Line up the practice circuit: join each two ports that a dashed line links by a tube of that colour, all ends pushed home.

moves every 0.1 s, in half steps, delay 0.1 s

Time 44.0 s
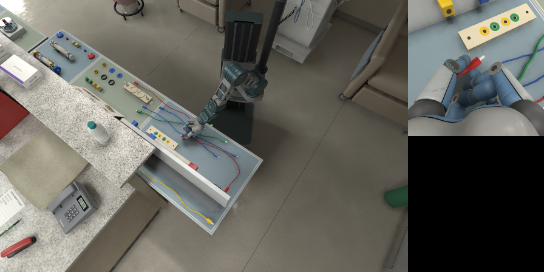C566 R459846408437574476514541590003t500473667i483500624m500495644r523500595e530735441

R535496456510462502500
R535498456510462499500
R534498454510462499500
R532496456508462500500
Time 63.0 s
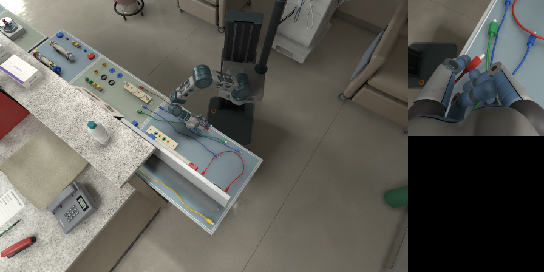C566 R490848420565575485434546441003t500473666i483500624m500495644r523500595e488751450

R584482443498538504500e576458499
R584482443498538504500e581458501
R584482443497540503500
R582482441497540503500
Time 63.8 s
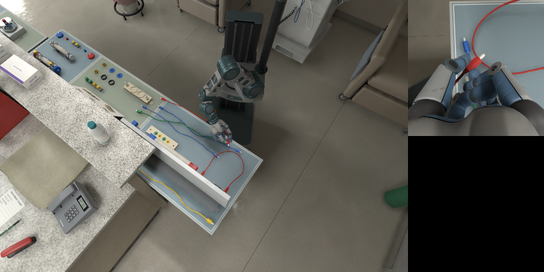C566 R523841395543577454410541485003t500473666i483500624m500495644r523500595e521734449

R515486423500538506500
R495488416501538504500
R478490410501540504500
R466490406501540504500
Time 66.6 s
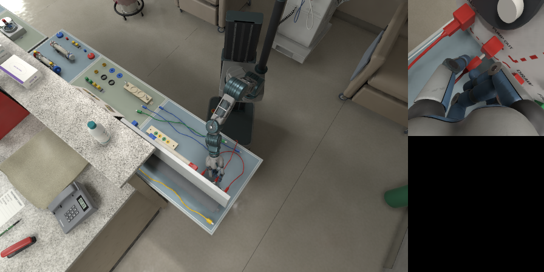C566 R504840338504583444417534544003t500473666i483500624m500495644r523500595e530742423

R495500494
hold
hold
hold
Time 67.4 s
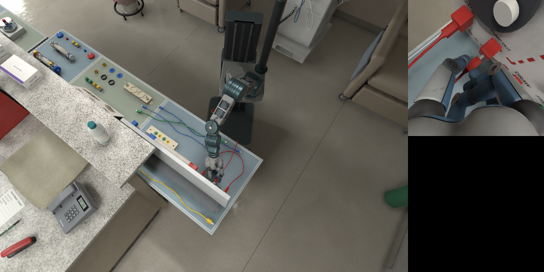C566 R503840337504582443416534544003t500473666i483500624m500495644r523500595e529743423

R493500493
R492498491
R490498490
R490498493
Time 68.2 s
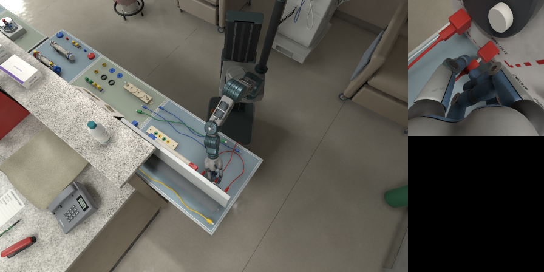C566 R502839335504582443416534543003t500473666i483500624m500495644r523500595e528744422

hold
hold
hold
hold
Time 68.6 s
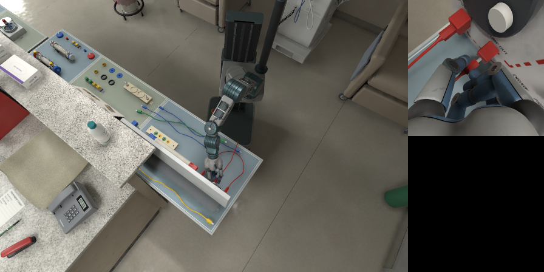C566 R502839335504582443416534543003t500473666i483500624m500495644r523500595e528744422

hold
hold
hold
hold
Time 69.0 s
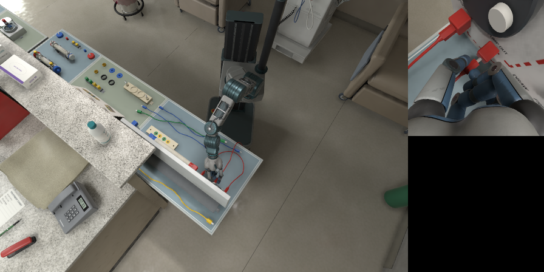C566 R502839335504582443416534543003t500473666i483500624m500495644r523500595e528744422

R494498500
R494500497
R495502494
hold
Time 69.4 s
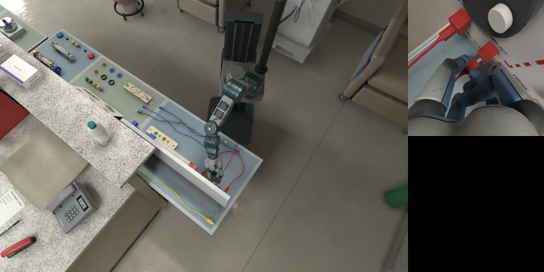C566 R502839335504582444416534543003t500473666i483500624m500495644r523500595e528744422

R490500495
R489498494
R487500493
hold
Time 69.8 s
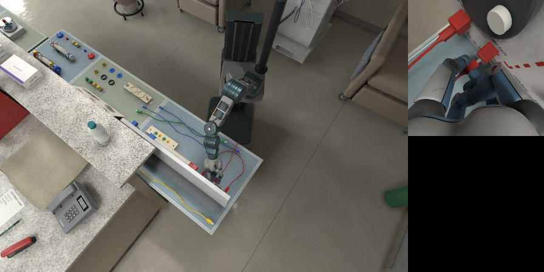C566 R502839335504582444416534543003t500473666i483500624m500495643r523500595e527744421

hold
hold
R492500497
hold
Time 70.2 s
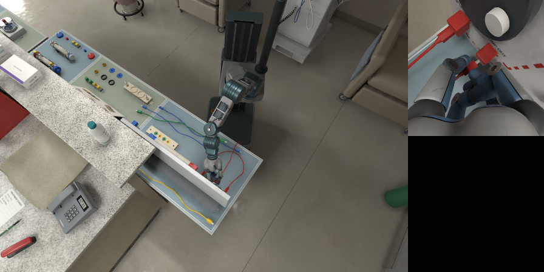C566 R501839334504582444416534543003t500473666i483500624m500495643r523500595e527744421

hold
R497500503
R505500509500500500500
R510502513
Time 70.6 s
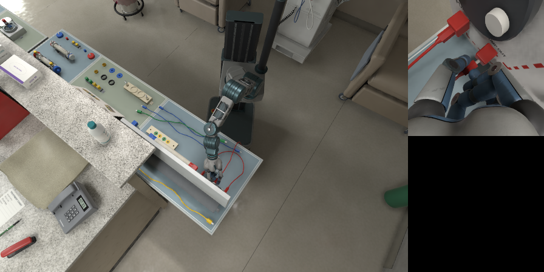C566 R502839334504582443416534543003t500473666i483500624m500495644r523500595e527744421

R512502516
R510500513
hold
hold
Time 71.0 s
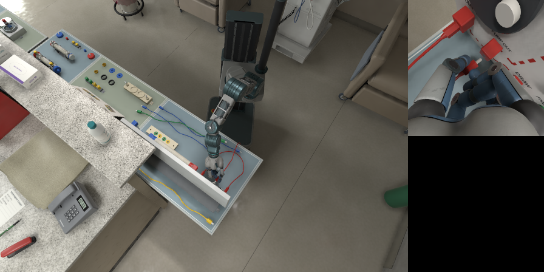C566 R503839337504582443416534543003t500473666i483500624m500495644r523500595e529743423

hold
hold
hold
R500500500
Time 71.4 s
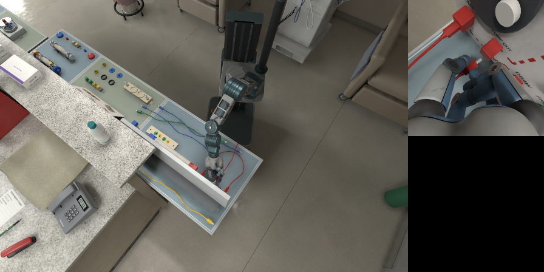C566 R503839337504582444416534543003t500473666i483500624m500495644r523500595e529743423

hold
R500500500496498498500
R499502499489494494500
R494504500485492490500
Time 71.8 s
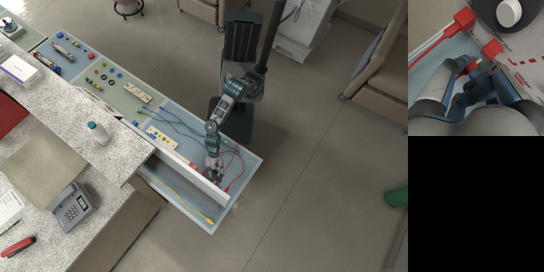C566 R504839337506581442416535541003t500473666i483500624m500495644r523500595e529743423

R494504500482492487500
R496502498483492488500
R495500494489494494500
R492500491
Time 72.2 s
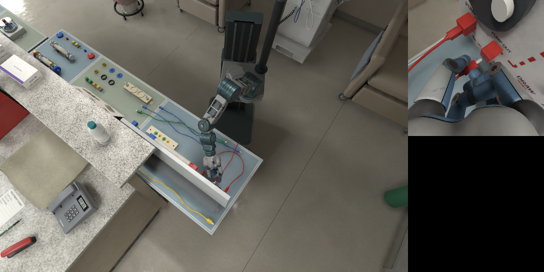C566 R503840336515574434417546532003t500473666i483500624m500495644r523500595e521745424

R493500490499500499500
R493500493
hold
hold
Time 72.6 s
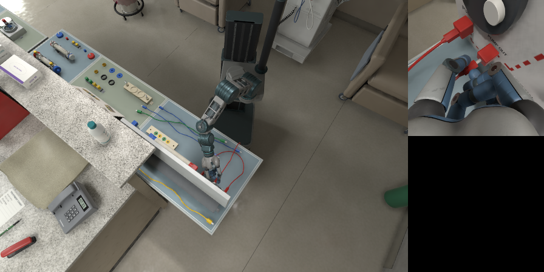C566 R501840335516573433417547531003t500473666i483500624m500495644r523500595e519747423

hold
R496498496
R495498491
R493500490
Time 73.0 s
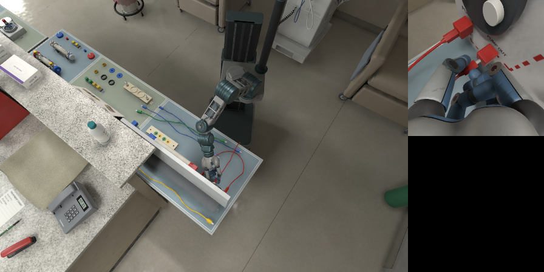C566 R501840334516573433417547531003t500473666i483500624m500495644r523500595e519747423

R492500491
R490500493
Rm500497498
hold
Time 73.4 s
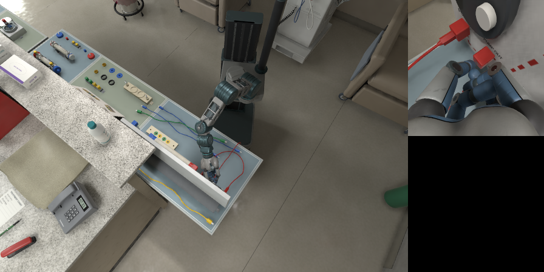C566 R500840333516573433417547531000t500486662i483500624m500494643r523500595e518748422

Rm500497498
hold
hold
hold
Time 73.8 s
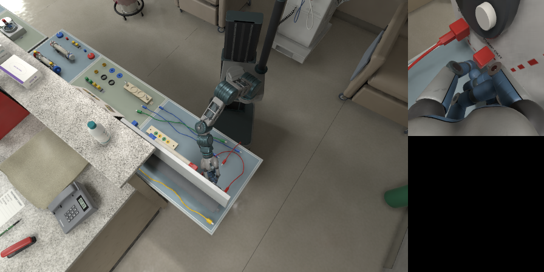C566 R500840333516573433417547531000t500486662i483500624m500495644r523500595e518748422

hold
Rm500500501
Rt500488499m500518511
Rm500516509
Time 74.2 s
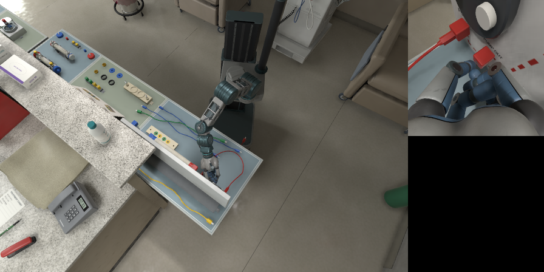C566 R500840333516573433417547531000t500486662i483500624m500496645r523500595e518748422

Rt500488498m500515507
Rt500488497m500514505
Rt500488497m500514505
Rt500489498m500514504
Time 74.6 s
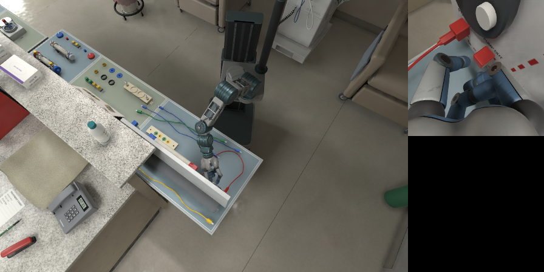C566 R500840333516573433417547531026t500470659i483500625m500515655r523500595e518748422

Rt500493499m500509502
hold
hold
hold
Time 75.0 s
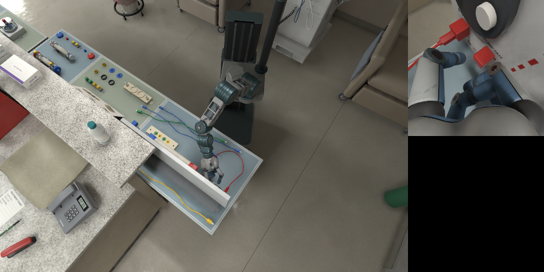C566 R500840333516573433417547531045t500461658i483500625m500526658r523500596e518748422

hold
hold
hold
hold
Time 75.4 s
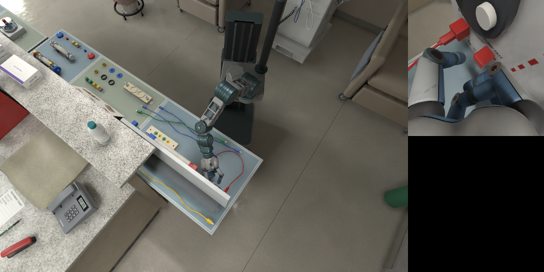C566 R500840333516573433417547531046t500461658i483500625m500526658r523500596e518748422

hold
hold
hold
hold
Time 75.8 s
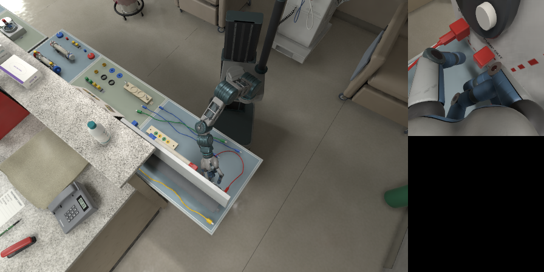C566 R500840333516573433417547531046t500461658i483500625m500526658r523500596e518748422

R500486514
R502470531
R510458551
R522456564500498500500
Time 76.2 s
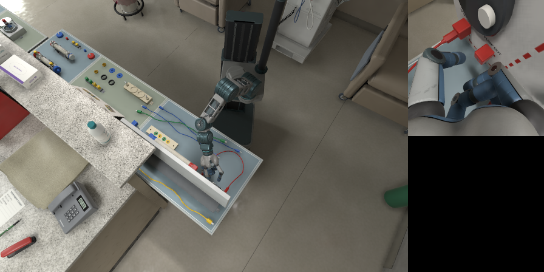C566 R500836337515572433417547531046t500461658i483500625m500526658r523500596e519745424

R543458572503490503500
R562464574507480507500
R573472563510472510500
R575478550511466512500
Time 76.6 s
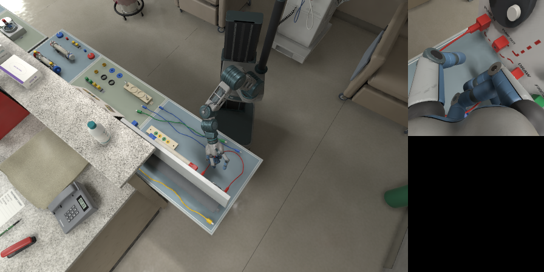C566 R510828352519575436413543525046t500461658i483500625m500526658r523500596e527735435

R571482543511462512500
R570484542510462510500
R572484542510462510500
R571484540508462509500
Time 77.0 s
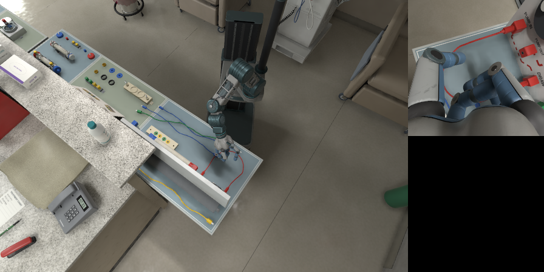C566 R525824362527580447406534504046t500461658i483500625m500526658r523500596e536729440

R571486540508460509500
R568490540507460507500
R567496542505460506500
R567504544508462503500
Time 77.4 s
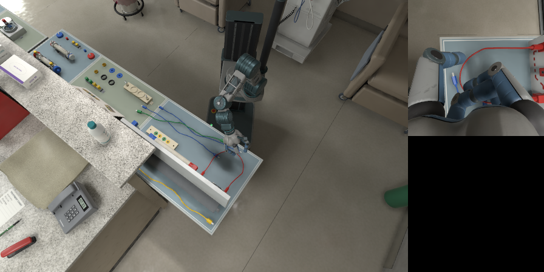C566 R539822371535584459406529479046t500461658i483500625m500526658r523500596e544726444

R564514547510462502500
R564522547511462500500
R562526548511462497500
R561530550511462495500e509510489
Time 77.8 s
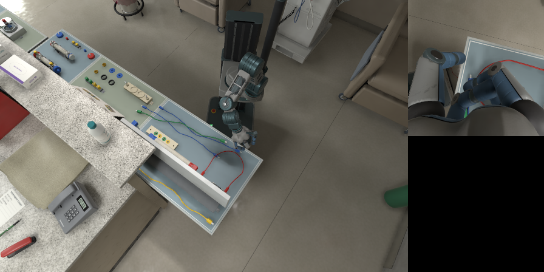C566 R553825381543587476415530456046t500461658i483500625m500526658r523500596e548725445

R561532550510462493500e508514485
R562532548510462493500
R561532547509462492500
R559532548509462492500
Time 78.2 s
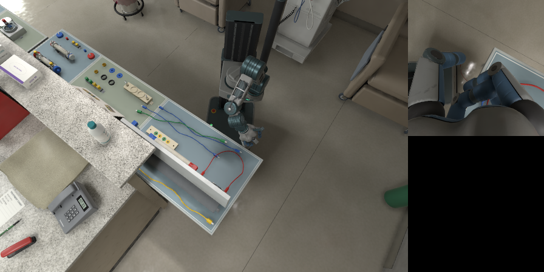C566 R566831392551586495431537438046t500461658i483500625m500526658r523500596e550727442

R559532548507464490500
R562536548509464489500
R562546548507464487500
R562556546505464487500
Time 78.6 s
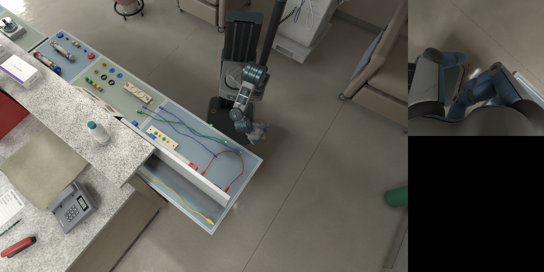C566 R579839403556582514453545424046t500461658i483500625m500526658r523500596e551730437

R562570543503466489500
R560580540500468489500
R558586538497472489500e517568445
R556586538496474490500e524568455
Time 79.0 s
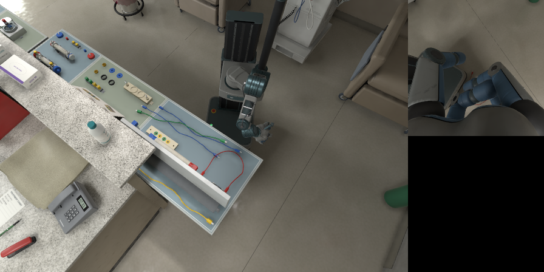C566 R592854412558576529477549416046t500461658i483500625m500526658r523500596e553740425

R550576533495478491500
R540562525495482491500
R528544518495488494500
R519530515497492497500
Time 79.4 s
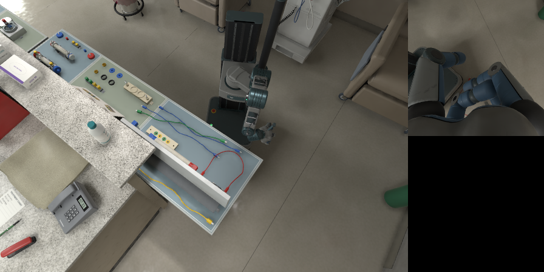C566 R601869419558573536493548413046t500461658i483500625m500526658r523500596e557753417

R511516509499496499500
hold
hold
hold
hold
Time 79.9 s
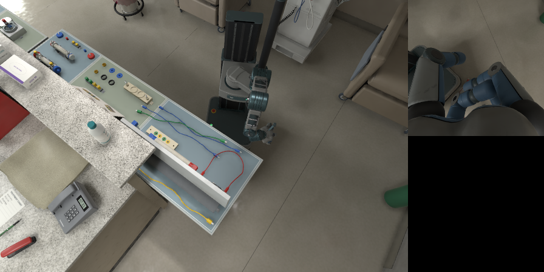C566 R603872420558573537496547412046t500461658i483500625m500526658r523500596e559757415

B496500500
B483500500
B467500500
B457500500
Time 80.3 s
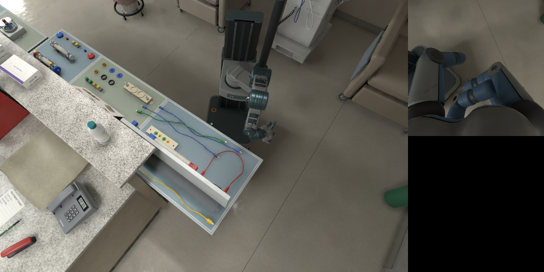C566 R604872425558573537496548412046t500461658i483500625m500526658r523500596e559757418

B456500500
B464500500
B478500500
hold
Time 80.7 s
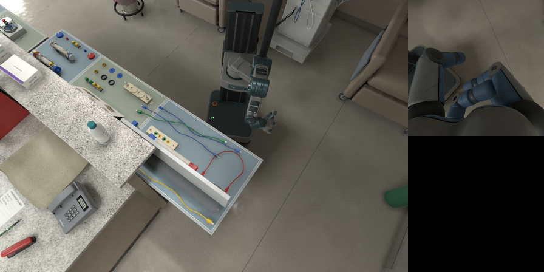C566 R607871442558573536496547412046t500461658i483500625m500526658r523500596e562757435

hold
hold
hold
hold
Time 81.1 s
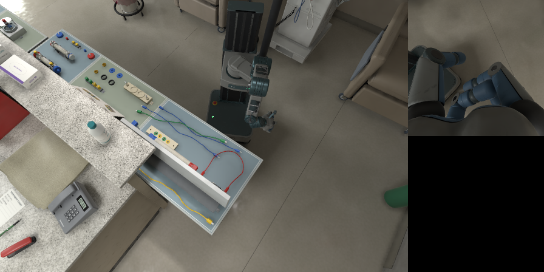C566 R607871442558573536496547412046t500461658i483500625m500526658r523500596e562757437

hold
hold
R500504500
R500510500e500510500
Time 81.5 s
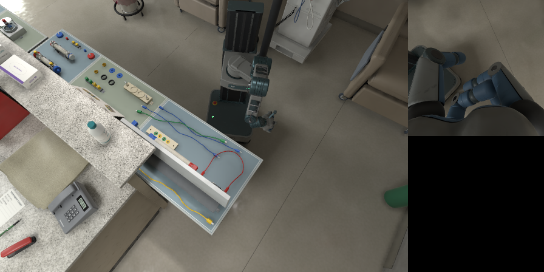C566 R607872443558573537496547412046t500461658i483500625m500526658r523500596e562757437

R500518500e500518500
R500526500e500526503
R500534500e500534500
R500540500e500542500
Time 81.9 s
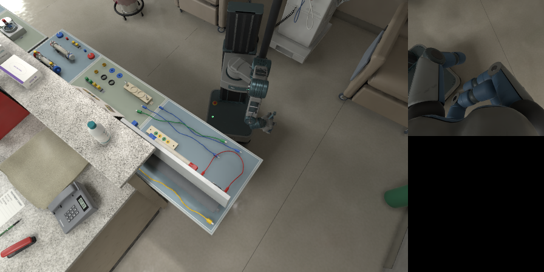C566 R607876442558573536496547412046t500461658i483500625m500526658r523500596e562761437

R500546500e500548500
R500554500e500554497
R500552500e499550496
R500548500e500548497
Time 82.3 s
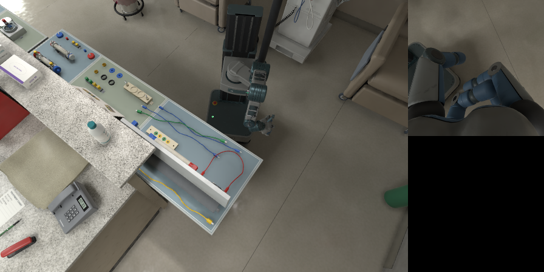C566 R607886443558573537496547412046t500461658i483500625m500526658r523500596e562771437

R499544501e500546500
R500542500e500542500
R500544500e500542500
R500544500e500544500
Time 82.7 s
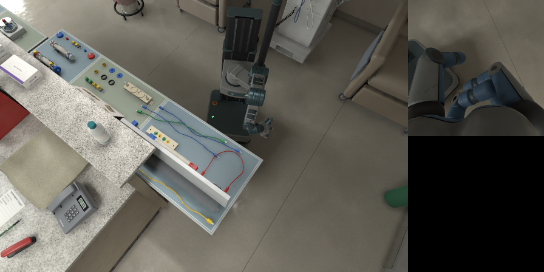C566 R607896443558573537496547412046t500461658i483500625m500526658r523500596e562780436

R500546500e500546500
R500546500e500546500
R500548500e500548500
R500548500e500548500
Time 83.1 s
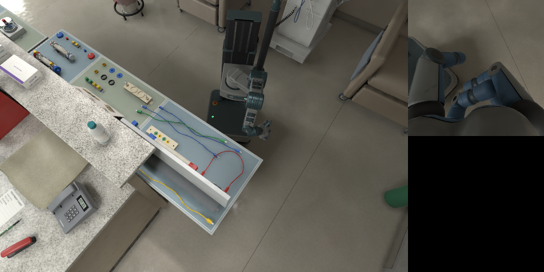C566 R607906443558573537496547412046t500461658i483500625m500526658r523500596e562790436

R500544500e500544503
R500544500e500544503
R500546500e500546500
R500548500e500548500
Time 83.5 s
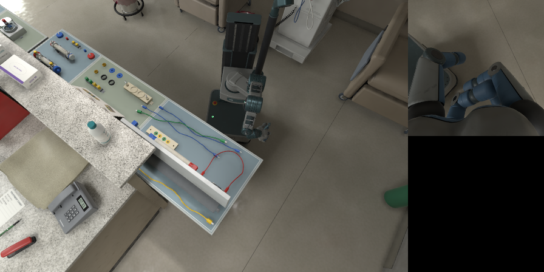C566 R607915443558573537496547412046t500461658i483500625m500526658r523500596e562799436

R499548501e500548503
R499546501e500548500
R500540500e499540499
R500540500e500540500
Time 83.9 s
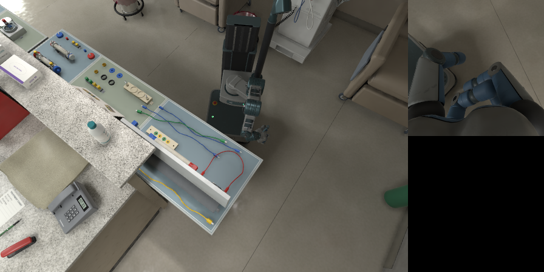C566 R607925443558573537496547412046t500461658i483500625m500526658r523500596e562809436

R500546500e500546500
R500546500e500546500
R499546499e500546500
R500538500e500538500
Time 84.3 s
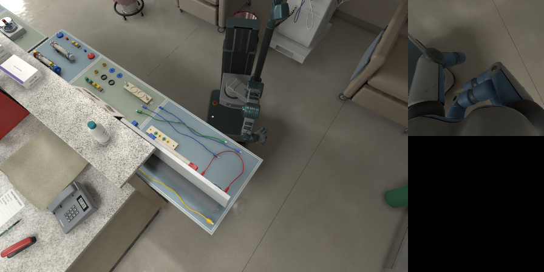C566 R607934443558573537496547412046t500461658i483500625m500526658r523500596e562818436

R500540500e500540500
R500544500e500544500
R500546500e500546500
R500544500e500544500
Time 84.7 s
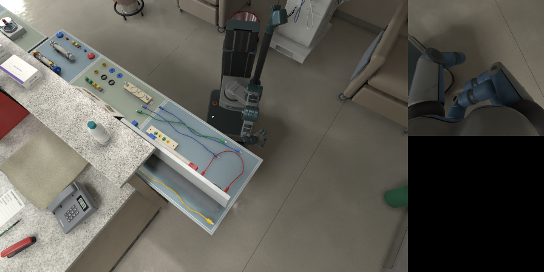C566 R607943443558573537496547412046t500461658i483500625m500526658r523500596e562827436

R500542500e500542500
R500538500e500538503
R500530500e501532507
R500524500e503526509
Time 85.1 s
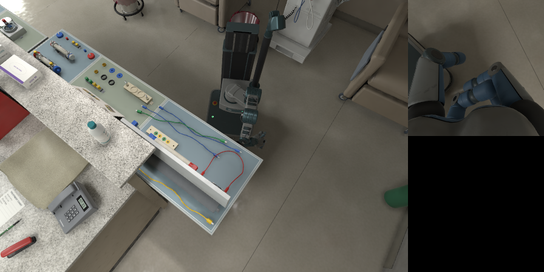C566 R607952443558573536496547412046t500461658i483500625m500526658r523500596e562836436

R500516500e501516504
hold
hold
hold
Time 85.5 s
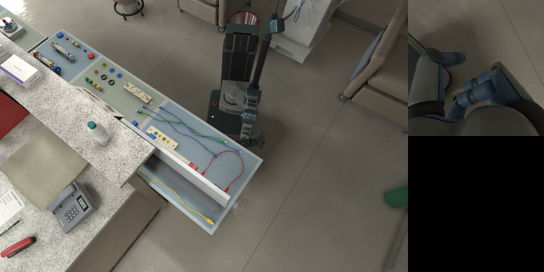C566 R607954443558573537496547412046t500461658i483500625m500526658r523500596e562840437

R500502500
R500508500e500508500
R500518500e500518500
R500530500e499530499
R500538500e499540499
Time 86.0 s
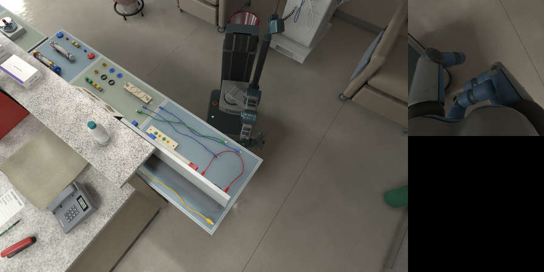C566 R607956443558573537496547412046t500461658i483500625m500526658r523500596e562842437

R500548500e500548500
R500554500e500554497
R500554500e497552494
R500550500e499550496
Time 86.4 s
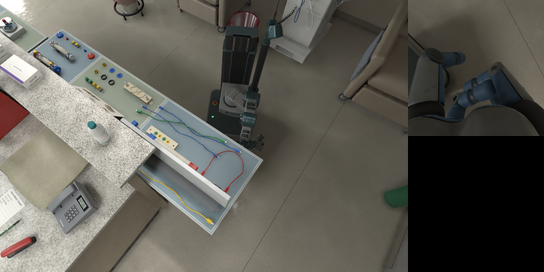C566 R607966443558573537496547412046t500461658i483500625m500526658r523500596e562851437

R499548501e499546501
R500546500e501546501
R500542500e500542500
R500542500e500542500
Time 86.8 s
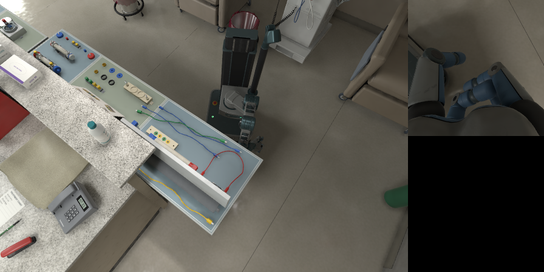C566 R607976443558573537496547412046t500461658i483500625m500526658r523500596e562861436

R500544500e500544500
R500542500e500542500
R500540500e500540500
R500540500e500540500
